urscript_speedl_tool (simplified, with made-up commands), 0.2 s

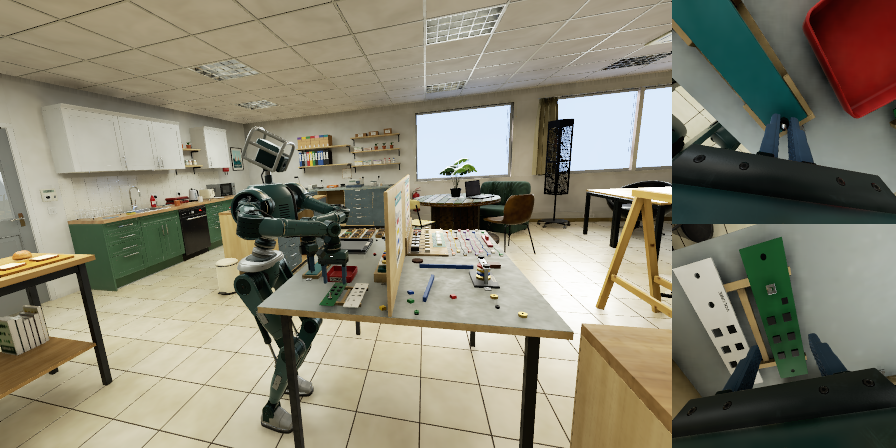R -33 434 1107, 0 100 0, -96 0 28, 66. L -144 449 1318, 1 100 0, 44 0 -90, 12. Base. Camera 492, -1 19 98, 100 7 0

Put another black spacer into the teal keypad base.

right: speedl(in_tool([0.000, 0.000, 0.000, 0.00, 0.00, 0.00]), a=5)
right: rq_move(101)
left: speedl(in_tool([0.000, 0.001, 0.025, 0.00, 0.00, 0.00]), a=5)
left: rq_move(255)
set_base([0.000, 0.000, 0.00])
